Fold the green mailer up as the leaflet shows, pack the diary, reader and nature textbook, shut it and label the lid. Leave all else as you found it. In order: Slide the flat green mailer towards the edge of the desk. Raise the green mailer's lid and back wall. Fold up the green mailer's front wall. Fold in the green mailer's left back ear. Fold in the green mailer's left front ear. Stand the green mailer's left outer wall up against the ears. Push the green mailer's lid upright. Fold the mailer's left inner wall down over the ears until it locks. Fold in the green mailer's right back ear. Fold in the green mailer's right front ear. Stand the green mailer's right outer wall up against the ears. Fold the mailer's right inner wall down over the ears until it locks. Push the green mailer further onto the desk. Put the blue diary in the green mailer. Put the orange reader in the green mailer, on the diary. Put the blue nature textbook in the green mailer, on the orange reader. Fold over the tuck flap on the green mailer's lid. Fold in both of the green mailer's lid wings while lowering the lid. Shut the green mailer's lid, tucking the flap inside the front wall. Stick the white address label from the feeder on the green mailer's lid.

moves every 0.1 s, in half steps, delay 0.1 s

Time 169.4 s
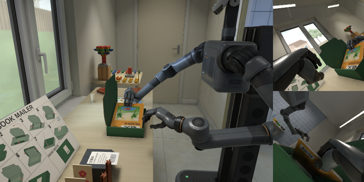C517 R490616535490554416511417445002t517536624i524555624m506553623r487550619e563566591 L517597438438564544552577463020t517471623i525435625m506435624r486435621e644576399

R500498500506500492500t500499500i500501500m500501500r500501500
R498496499506500489500
R498494499505502486500t500499500i500502500m500502500r500502500
R498494499505502484500t500500499i500503500m500503500r500503500
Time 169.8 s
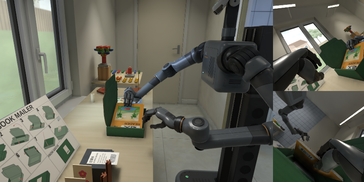C517 R490616535493557418505418443006t517533624i524556623m506554623r487551619e563565592 L517597438438564544552577463020t517471623i525435625m506435624r486435621e644576399

R499498502510502487500t500498499i500504500m500504500r500505500
R501506506514500491500t500494499i501508501m500509501r499512501
R502512511519500494500t500494499m500508501
R502516511524500498500m500506501r499509501
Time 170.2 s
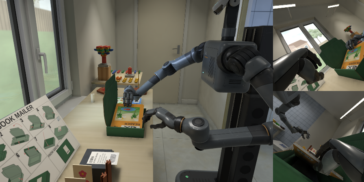C517 R490617536498565424497424436018t517528624i525563624m506561623r486560620e563562594 L517597438438564544552577463020t517471623i525435625m506435624r486435621e644576399

R502516511527500501500t500498500m500503501
R502514511526500499500
R503508512521500498500t500502500
R502500514516500499500t501503500
